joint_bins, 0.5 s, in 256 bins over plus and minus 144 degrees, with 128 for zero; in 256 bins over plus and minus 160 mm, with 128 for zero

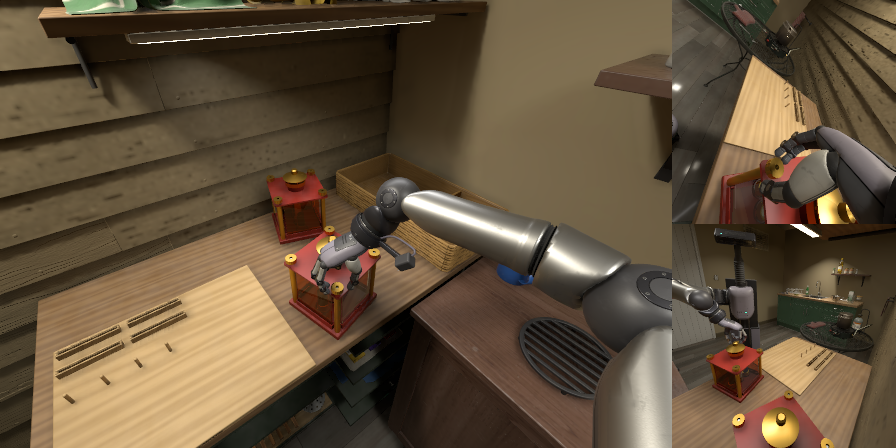R joints 110 35 71 83 -44 -62 -55, 513 -17 158, -1 -1 -100, -3 100 -1, 31, tips 13 17 104, 20 61 105, 6 61 105, -9 34 55. Torso joints 737. Base. Camera 138 -5 593, 79 -2 -61, -2 -100 0

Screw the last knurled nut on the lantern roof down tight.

124 115 130 107 130 103 96 69 128 132 128 128 125 128 128 125 128 128 128 128 128 128 128 128
